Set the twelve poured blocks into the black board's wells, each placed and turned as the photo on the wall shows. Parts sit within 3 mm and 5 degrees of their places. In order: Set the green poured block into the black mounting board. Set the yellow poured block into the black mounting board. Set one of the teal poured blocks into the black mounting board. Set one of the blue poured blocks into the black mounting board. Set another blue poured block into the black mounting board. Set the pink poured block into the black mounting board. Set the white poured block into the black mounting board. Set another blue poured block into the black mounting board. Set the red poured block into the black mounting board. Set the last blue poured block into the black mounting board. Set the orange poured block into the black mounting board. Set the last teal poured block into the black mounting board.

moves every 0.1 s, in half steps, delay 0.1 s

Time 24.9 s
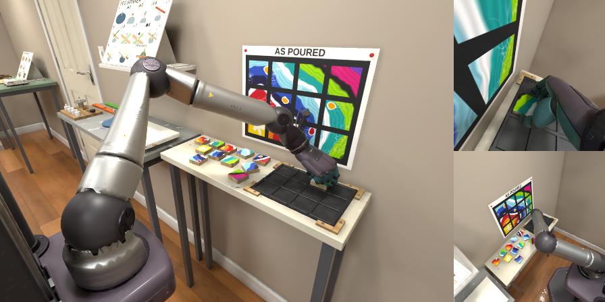C527 R572600405524594526574500433029t515517624i515577626m506545563r490542556l478542551e454522406

Rt500497500i500503500
Rt500495500i500505500
Rt500495500i500505500m500499505r500500503l500498504
Rt500497500i500503500m500500506r500499504l500499503
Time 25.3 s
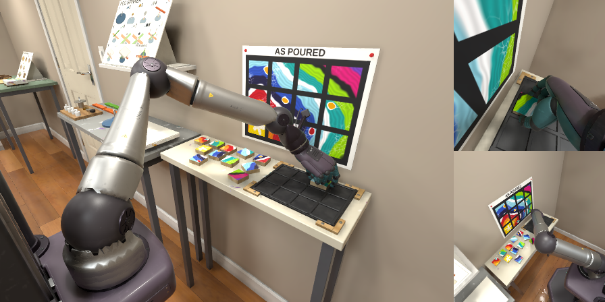C527 R572600405524594525574500433034t514513625i515580626m506545563r490542556l478542551e454522406

Rm500500506r500498507l501498506
Rt500501500m500500506l501499504
R499494498r499501503l501499504
R499486498m500500503r500500502
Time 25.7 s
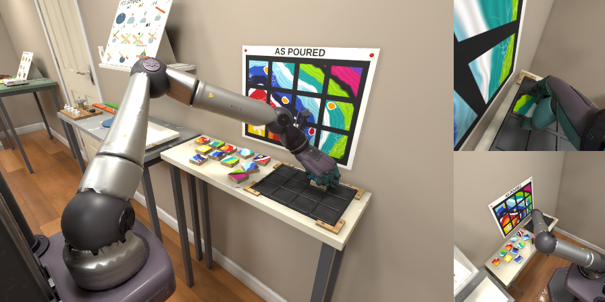C527 R572600405524594526574500433038t514510625i515583626m506544571r490540563l479539557e454522406

R499478498r500500502
R499472498l500500501
R489468505
R477466515499498502500
